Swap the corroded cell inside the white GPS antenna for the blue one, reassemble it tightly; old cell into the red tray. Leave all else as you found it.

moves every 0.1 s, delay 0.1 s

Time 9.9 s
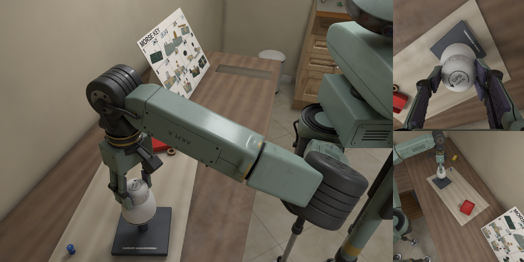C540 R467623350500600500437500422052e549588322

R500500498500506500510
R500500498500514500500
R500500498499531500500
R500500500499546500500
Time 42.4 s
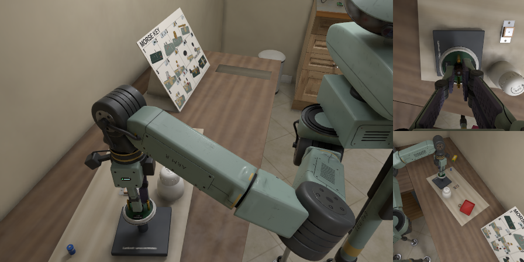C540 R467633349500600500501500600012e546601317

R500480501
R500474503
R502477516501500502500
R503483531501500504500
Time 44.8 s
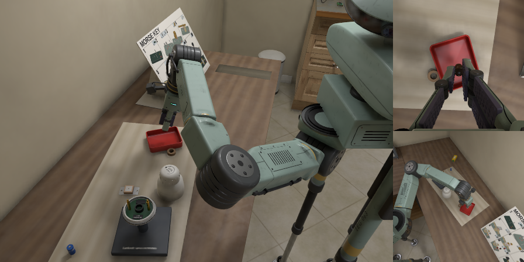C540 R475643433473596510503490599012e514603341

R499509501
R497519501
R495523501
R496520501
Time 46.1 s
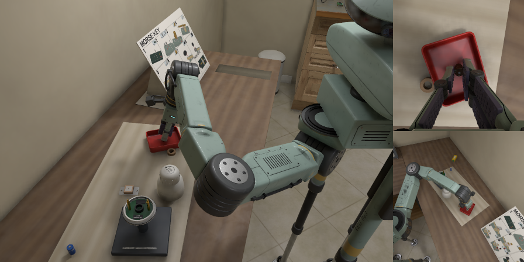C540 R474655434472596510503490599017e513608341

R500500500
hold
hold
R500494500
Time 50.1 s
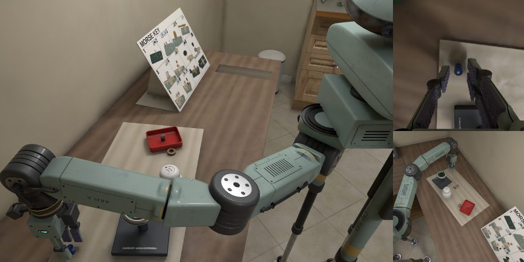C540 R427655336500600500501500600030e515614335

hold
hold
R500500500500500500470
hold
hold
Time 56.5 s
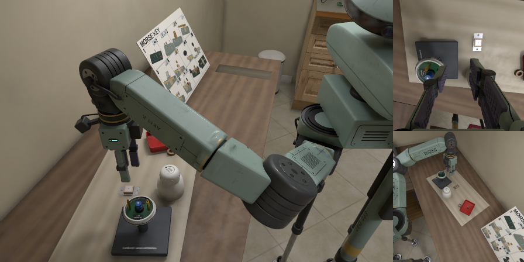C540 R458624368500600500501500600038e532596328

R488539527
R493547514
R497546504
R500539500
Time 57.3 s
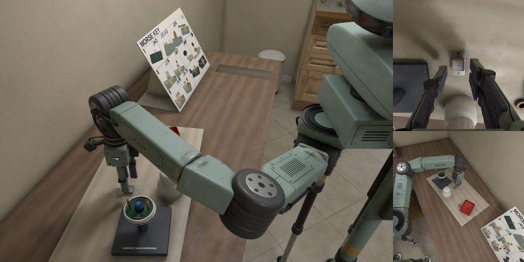C540 R452652381500600500501500600038e524607329

hold
hold
R500506500
R500512500
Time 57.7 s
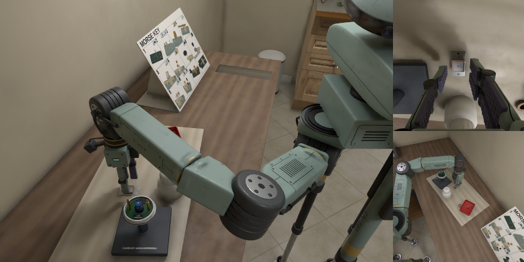C540 R452652381500600500501500600038e524607329

R500515500
R499513500
R499507500
R500502500
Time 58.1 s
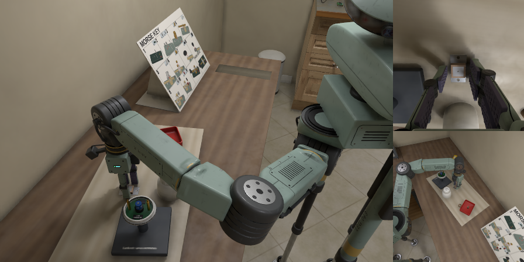C540 R452658381500600500501500600038e524610328

hold
hold
R500500500500500500478
hold
hold
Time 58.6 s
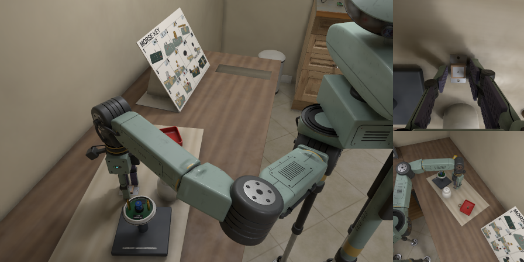C540 R452658381500600500501500600034e524610328

hold
hold
hold
R500498500
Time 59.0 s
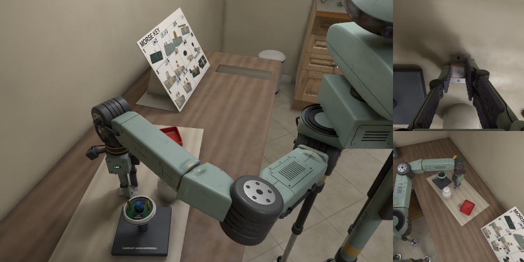C540 R452658381500600500501500600024e524610328

R500490500
R500480500
R500468500
R500460500
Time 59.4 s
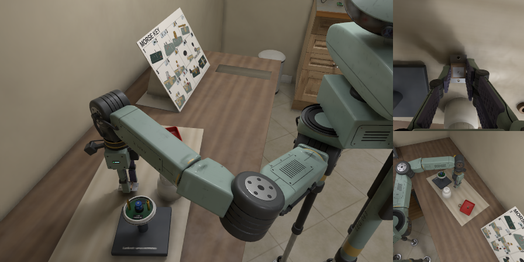C540 R452652381500600500501500600024e524608328

R500455500
R501451499
R504453492e503482507
R508458483
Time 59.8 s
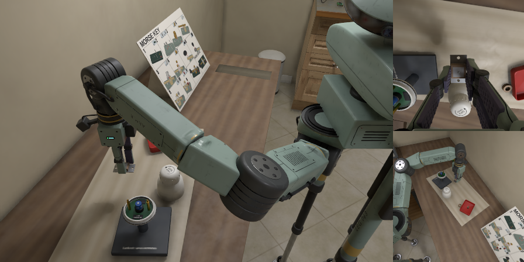C540 R453632381500600500501500600024e524599332

R514471470
R519485461
R521495455
R521499455
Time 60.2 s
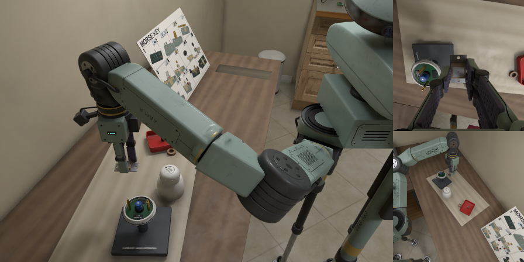C540 R458622370499600500501500600024e531595329

R518501460
R515502466
R510507478
R505511490
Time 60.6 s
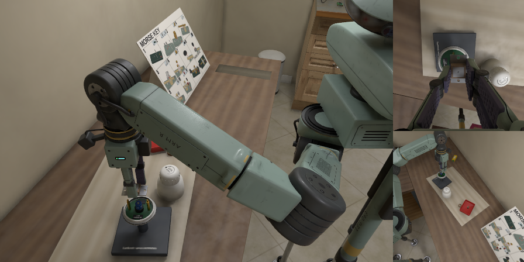C540 R466622351500600500501500600024e543597320

R502509497
hold
hold
hold
R500501500
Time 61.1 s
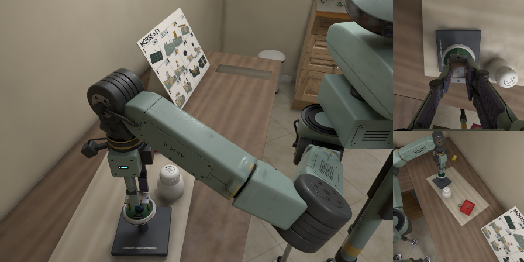C540 R467625349500600500501500600024e545599318

R500503500
R500504500
R499504500
R500505499
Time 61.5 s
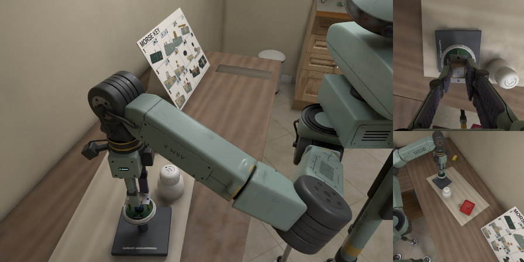C540 R467626349500600500501500600024e545599318

R500505500
R500504500
hold
hold
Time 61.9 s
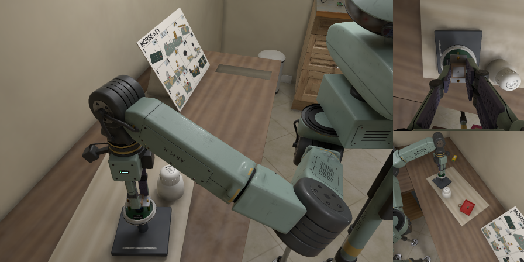C540 R467628349500600500501500600024e545600318

R500500500500500500540
R500500500500500500540
R500500500500500500540
R500500500500500500540
R500500500500500500534
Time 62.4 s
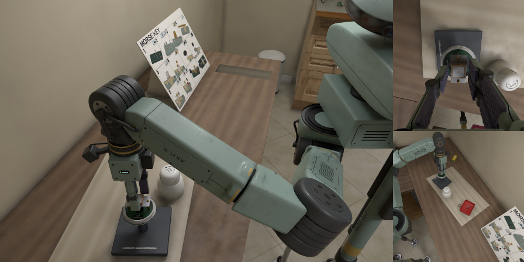C540 R467628349500600500501500600038e545600318

hold
hold
hold
R500499500
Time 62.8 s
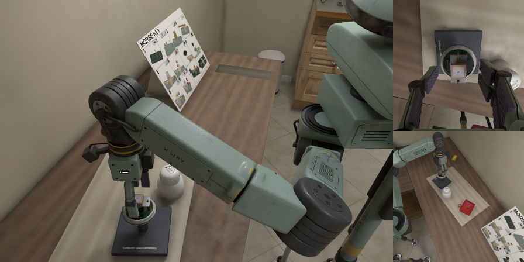C540 R467628349500600500501500600072e545600318

R501490501500499500500
R502481504500498500500
R508483517500493500500
R514491532500487500500
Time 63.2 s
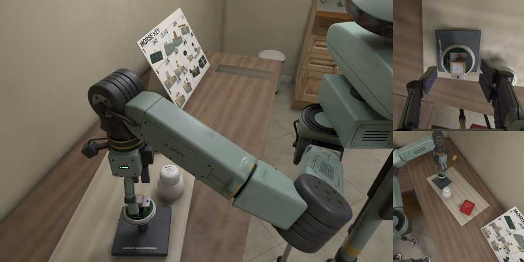C540 R468624350500600500499500600072e545598319

R517497540500483500500
R518499542500482500500
R518501541500482500500
R517503540501481500500
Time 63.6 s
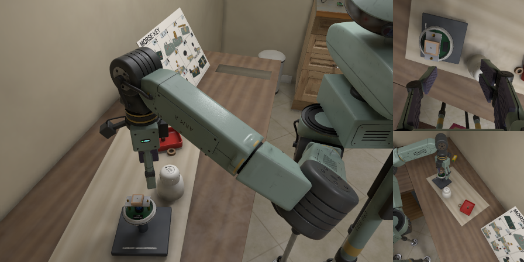C540 R473622363500600500480500598072e546592321

R514509533501481500500
R511516525501482499500e496503500
R507520515501484499500e492515495
R503522508501486500500e495513495
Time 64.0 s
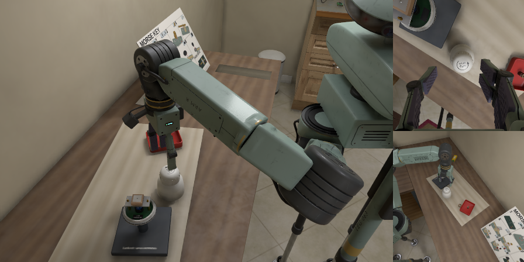C540 R481625380500600499451501587072e547588323

R502519504501489500500
R501514502500493500500
R500508500500496500500
hold
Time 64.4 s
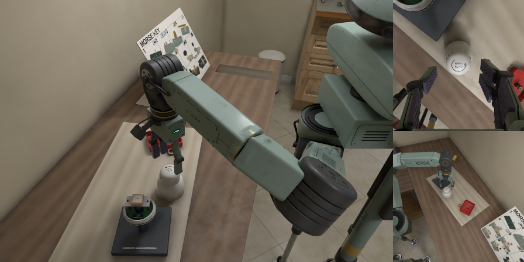C540 R482633382500600500438500578072e546592322

hold
hold
R500505500500497500500
R500510500500494500500
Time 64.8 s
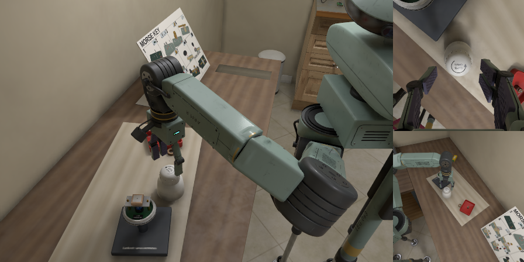C540 R482634382500600500436500577072e546592322

R500515500500492500500e497511495
R500518500500490500500e493519493
R500520500500489500500e495516494
R500518500500490500500
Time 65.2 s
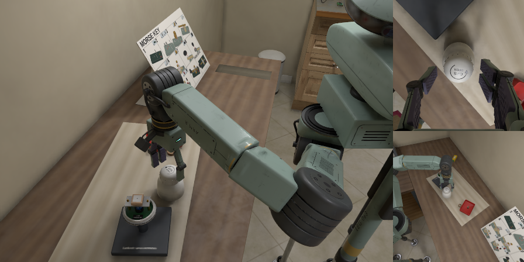C540 R482641382500600500426500567072e545596320

R500513500500492500500
R500509500500494500500
R500504500
R500501500
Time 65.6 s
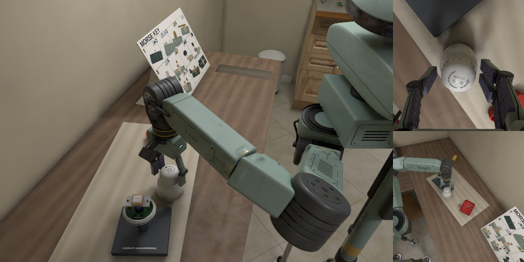C540 R482646382500600500419500559072e544598319

hold
hold
R500500500500500500468
hold
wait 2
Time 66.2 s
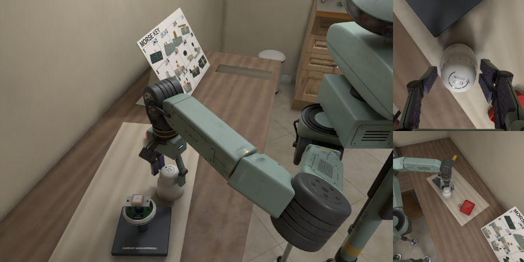C540 R482647382500600500419500559068e545598319

hold
hold
hold
hold
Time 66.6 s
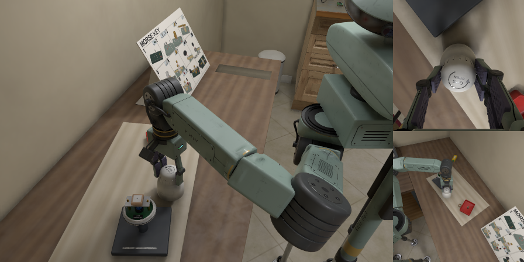C540 R482647382500600500419500559053e545598319

R500496500500498500500
R500487500500495500500
R500476500500491500500
R500466500500487500500e502485507
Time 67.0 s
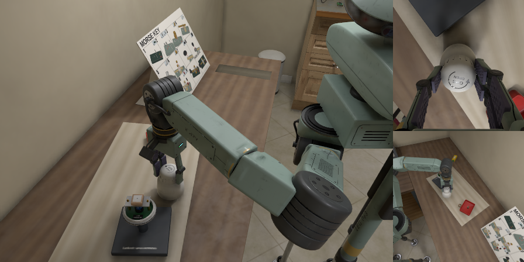C540 R482644382500600500417500556053e545597319

R500461500500485500500e497492506
R500457500500484500500e496490508
R499458499500484499500
R498459497500483499500
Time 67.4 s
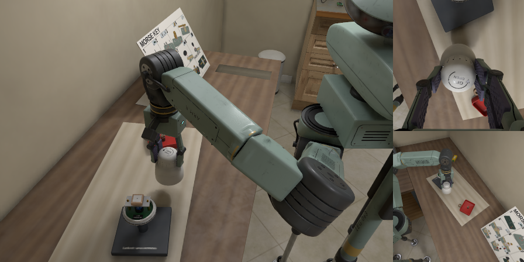C540 R482628382499600500407499537053e545591322

R497465493500482500500e502484510
R494474486500483500500e497498503
R490482479500483500500e498500501
R488489473500483500500
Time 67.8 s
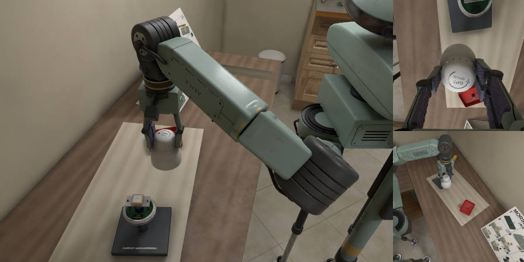C540 R480612379500600500401500512053e545585326

R487494468499483500500
R485498465499483500500
R484500464500482500500
R484501464500483501500
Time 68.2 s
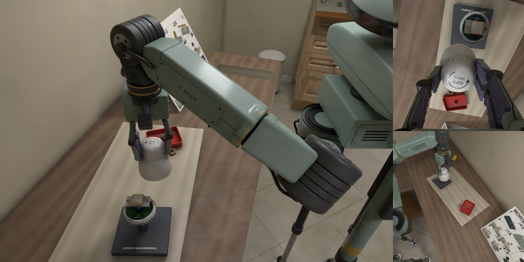C540 R474609366501600500401501486053e547584326

R486501468499484501500
R488502472499485500500
R492504482499489500500
R496506491499492500500
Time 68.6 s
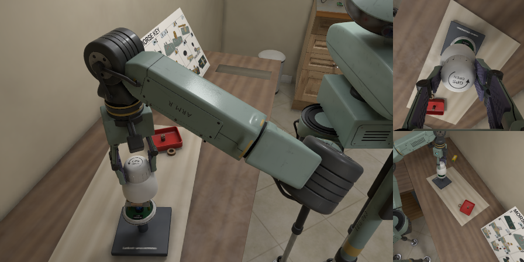C540 R469610353500600501407500464053e547584326

R499506498500495501500
hold
hold
hold
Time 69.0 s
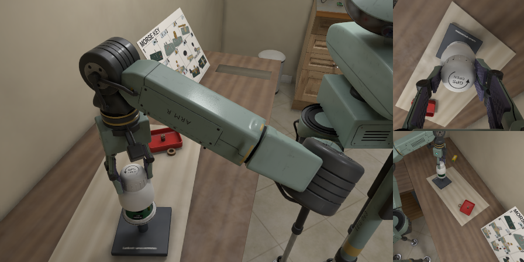C540 R467612349500600500411500455053e548585325

R500504500500497500500
R500508500500493500500
R500512499500489500500
R500514500500487500500e501505496
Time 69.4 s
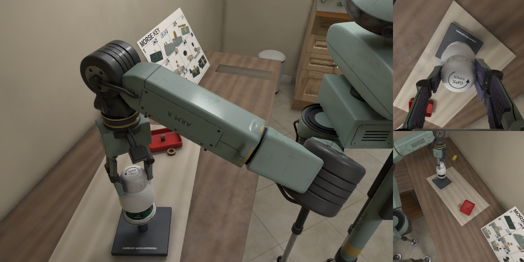C540 R467613350500600500412500452053e548585325

R500514501500488500500e499508495
R499512500500491500500e498509495
R500509500500494500500e497509495
R500507500500497500500e497510495
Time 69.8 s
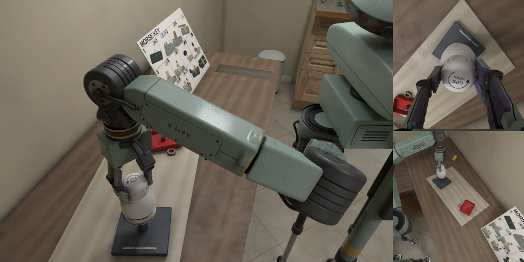C540 R467620349500600500423500436053e548588323

R500506500e498507496
R500506500
R500504500
hold
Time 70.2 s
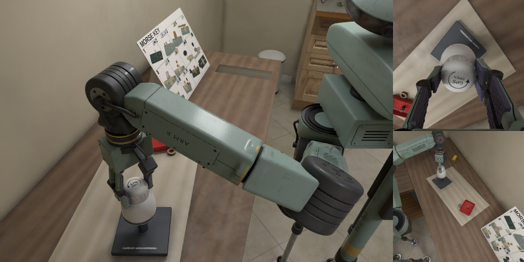C540 R467622349500600500425500434053e548591321

hold
R500502500500505500500
R500502500500514500500
R500502500500530500500
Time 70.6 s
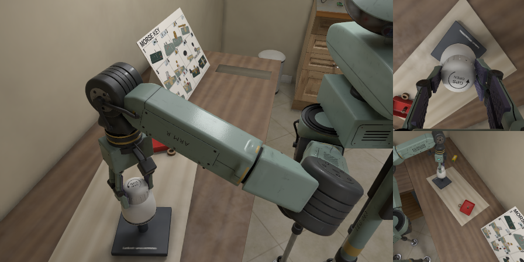C540 R467622349500600500423500436053e548591321

R500502500500544500500
R500502500500552500500
R500502500500554500500
R500502500500555500500e497507498
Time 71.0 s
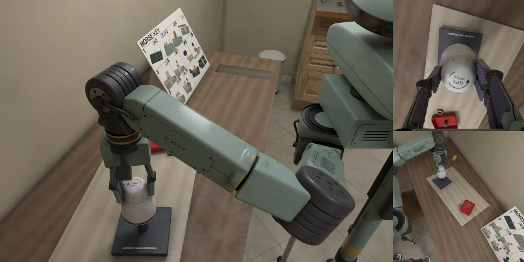C540 R467622349500600500400500499053e545595320

R500502500500553500500
R500502500500554500500e500502499
R500502500500555500500e501499500
R500502500500554500500e500502499
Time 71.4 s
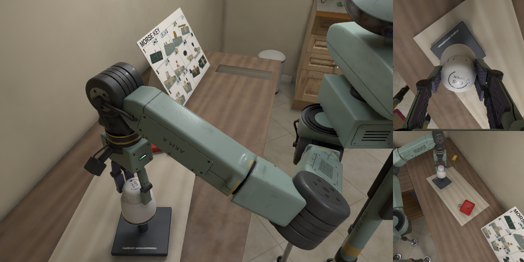C540 R467622349500600500429500570053e544598319

R500502500500554500500e501499500
R500502500500555500500
R500502500500555500500e501499500
R499502500500553499500
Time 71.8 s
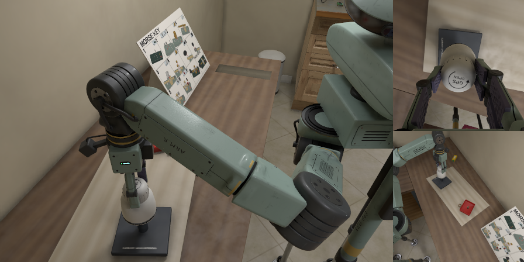C540 R467622349499600500491500600053e544598319

R499502500500553499500e500498501
R500502500500555500500e501499500
R500502500500555500500e500502499
R500502501500554500500e500500500
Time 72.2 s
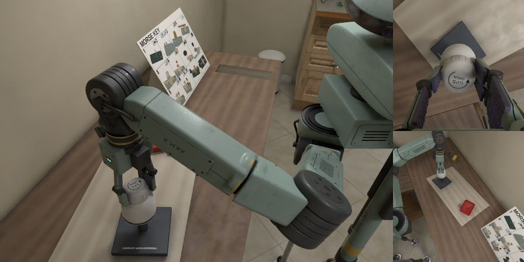C540 R467623349500600500571500570053e544597319

R500502501500553500500
R500502501500554500500e501499500
R500502501500554500500e501499500
R500502501500554500500e501499500
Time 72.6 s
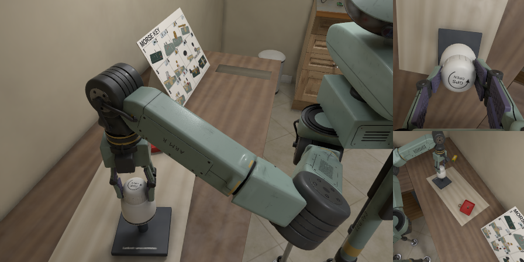C540 R467623349500600500600500509053e544598319

R500502501500554500500e501500499
R500502501500554500500e500502499
R500502501500555500500e501500500
R500502501500555500500
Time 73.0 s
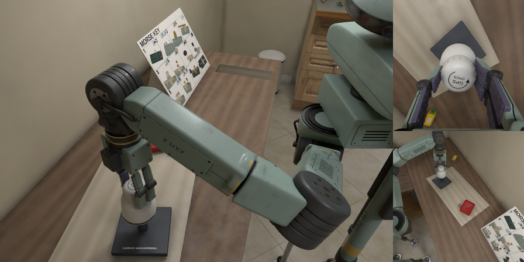C540 R467623349500600500569500428053e544598319

R500502501500554500500e499502499
R500502501500553500500e501499499
R500502500500550500500
R500502500500532499500
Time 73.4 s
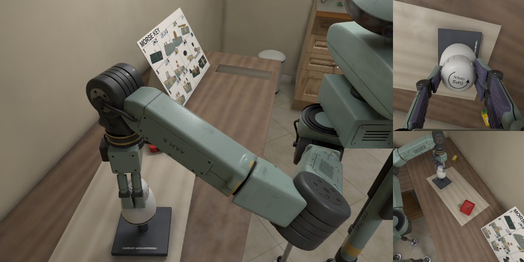C540 R467623349499600500497500400053e544598319

hold
hold
hold
R500500500
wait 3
R500501500500495500510
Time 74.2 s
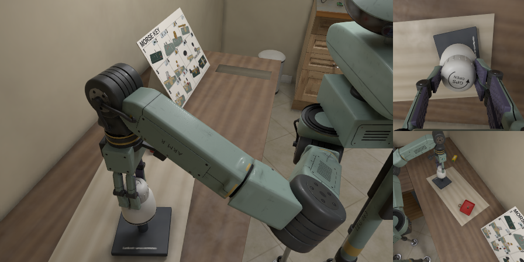C540 R467623349500600500479500402053e543599319

R500502500500486500500
R500502500500470500500
R500500500500455500500
R500499500500447500500
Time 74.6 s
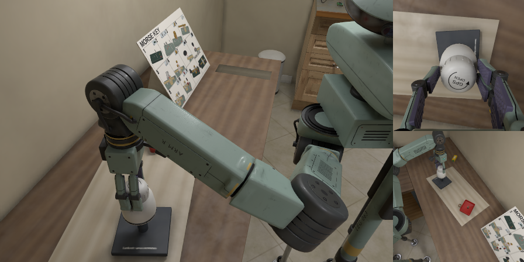C540 R467623349500600500502500400063e544598319

R500499500500445500500
R500500500500445500500e510482505
R500499500500445500500
R500499500500445500500e506489504
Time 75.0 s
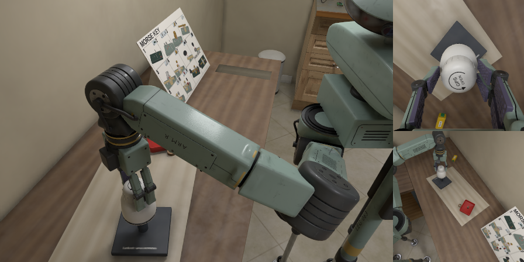C540 R467623349500600500566500425063e547592321

R500499500500447500500e503496502
R500500500500446500500e501500500
R500500500500446500500e501500500
R500500500500447500500e499504498
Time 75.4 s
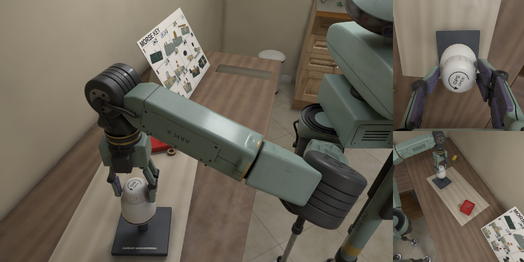C540 R467623349500600500600500508063e549588322

R500500500500445500500
R500500500500446500500e500501499
R500500500500445500500e501500500
R500501500500446500500e499502499
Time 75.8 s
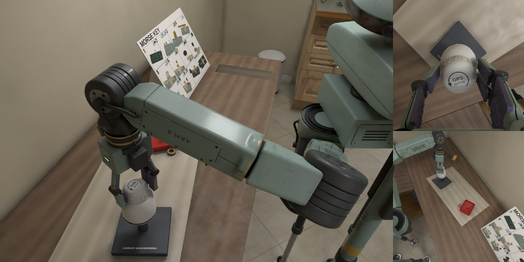C540 R467623349500600500563500577063e549588322

R500500500499445500500e501498501
R500500500500446500500e499500500
R500500500500446500500e500501499
R500500500500446500500e499503499
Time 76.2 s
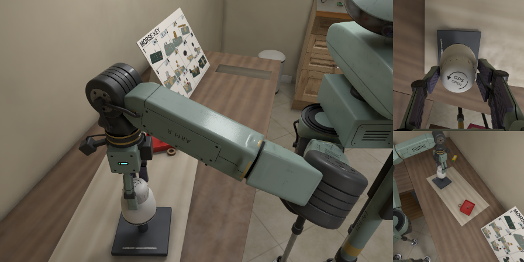C540 R467623349500600500487500599063e549588322

R500500500500445500500e500500500
R500500500500446500500e500501500
R500499500500445500500e501498501
R500500500500446500500e500500500
